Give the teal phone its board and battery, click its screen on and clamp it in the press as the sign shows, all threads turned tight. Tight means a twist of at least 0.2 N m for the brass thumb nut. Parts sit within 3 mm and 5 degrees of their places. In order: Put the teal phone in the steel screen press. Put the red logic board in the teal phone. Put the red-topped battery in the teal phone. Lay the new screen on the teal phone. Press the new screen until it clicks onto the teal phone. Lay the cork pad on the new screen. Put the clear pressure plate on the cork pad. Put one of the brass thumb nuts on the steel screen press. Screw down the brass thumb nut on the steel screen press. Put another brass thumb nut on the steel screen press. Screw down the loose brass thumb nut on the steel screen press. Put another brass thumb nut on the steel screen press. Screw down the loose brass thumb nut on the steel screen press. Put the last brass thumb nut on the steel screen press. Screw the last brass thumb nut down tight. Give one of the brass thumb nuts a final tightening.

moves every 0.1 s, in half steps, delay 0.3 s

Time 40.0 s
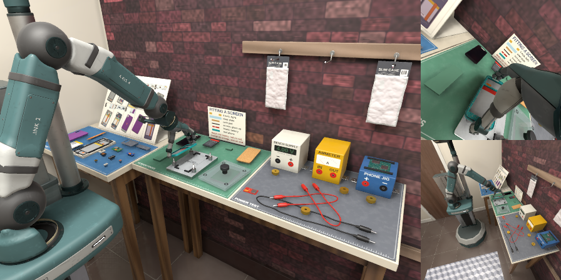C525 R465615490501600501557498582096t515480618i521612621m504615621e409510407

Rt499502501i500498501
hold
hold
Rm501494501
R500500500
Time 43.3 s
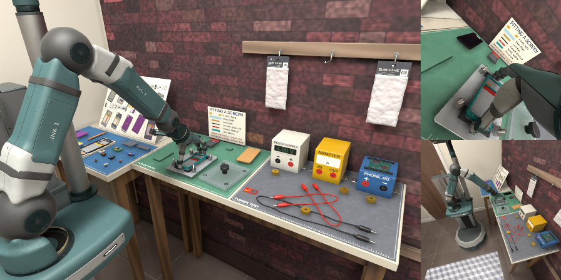C525 R473624486502600503557496582096t515480618i521611621m504614622e422513405

Rt497495497i500505496m500505495
Rt500498498i500504497m500502497
Rt501500500i500502499m500499500
hold
hold
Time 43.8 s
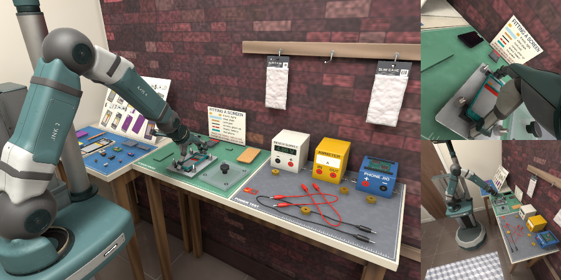C525 R473625486501600502557498582096t514473615i521618616m504622617e423514405

R500488500
R500468500502500498500
R498454498509500493500
R497452496519500487500
R497456494526500482500
R497458494530500480500
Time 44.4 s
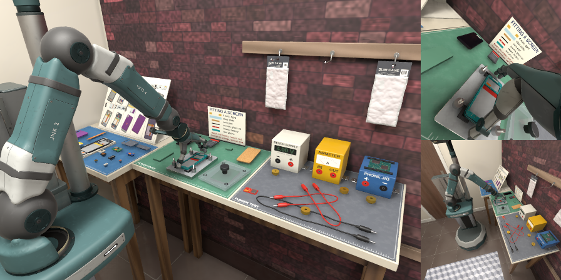C525 R473621486501600503557497582096t515473615i521620615m504621617e420512402

R495460495530500480500
R496462497530500480500
R498472498522500485500
R500486498
hold
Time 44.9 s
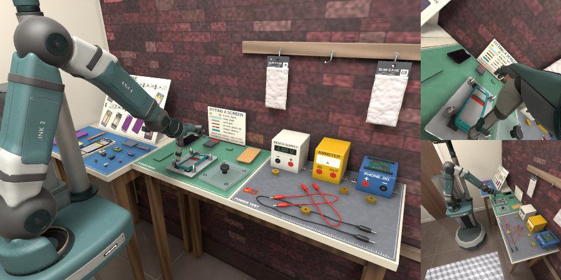C525 R473610485516596524555471578096t515473615i521620615m504621617e416508395

R500500500500500500500
hold
hold
R502510502487500508500t500508505i500488508m500487508
R504522501474500518500t500513507
R504528503469500522500t500511506i500486507m500487506
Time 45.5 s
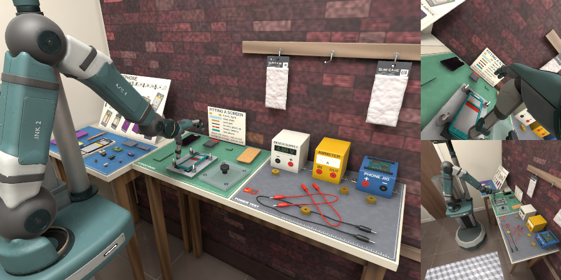C525 R473607485522592534552460575096t515473615i521620615m504621617e415507393

R504528503469500522500i500486504m500487502
R504528503468500520500t500503502i500489503m500488501
R504530501472500518500t500512502i500491501m500487500
R504532501481500513500t500512502i500486500m500487500
R502532500t500514501i500488500m500488500
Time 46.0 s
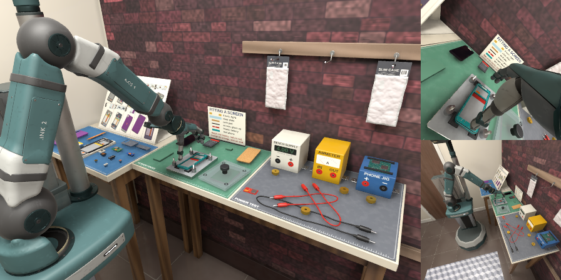C525 R473614485505600508557490582096t515486622i521600625m504600625e418509398

R500522500t500509500i500495500m500495501
Rt500507499i500496500m500496500
R500510500t500499500i500498500m500499500
R500516498t500503500i500495500m500497500
R498516500t500504500i500498500
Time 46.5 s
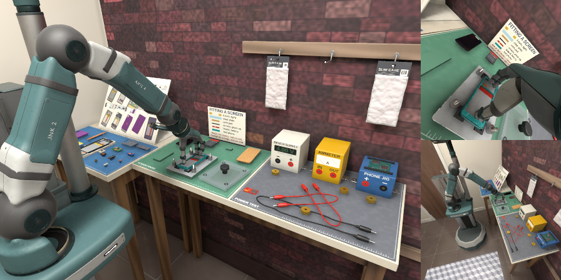C525 R474620485500600500557500582069t515502625i521587625m505586625e421512403

R494510501t500504500
R492508499500498500500t500504500
R490506499t500499500
R488506502t500504500i500497500m500498500
R486506502498498502500t500504500
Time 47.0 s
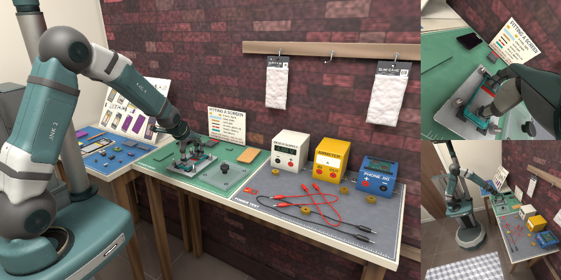C525 R473622485500600501557499582061t515507625i521583625m504584625e422513404

R486506502m500498500
R486504500t501504500
Ri500496500m500497501
R492504501t501501500
Rt500498500i500503500m500501500
